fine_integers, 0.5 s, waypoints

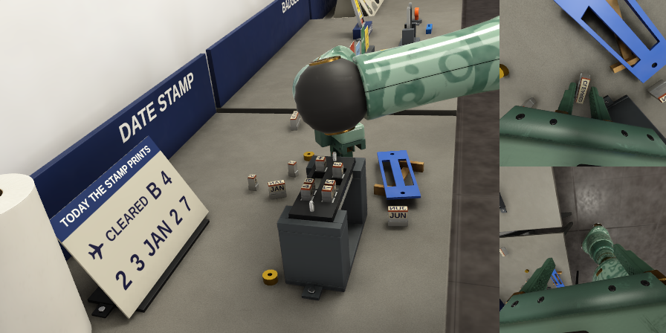R 388 -181 363, 0 -1 -100, -71 -71 1, 110. L 406 330 34, 0 0 -100, -96 26 1, 26. Base. Camera -256 892 535, 78 -42 -47, -54 -83 -14
38779,-18121,36309,28967,-11966,24,11000,40618,32976,3392,19060,-24939,-72,2623,0,0,0

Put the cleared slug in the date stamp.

38765,-18109,36312,28966,-11965,22,11000,40422,33185,4853,19243,-24841,-21,723,11,2,-2
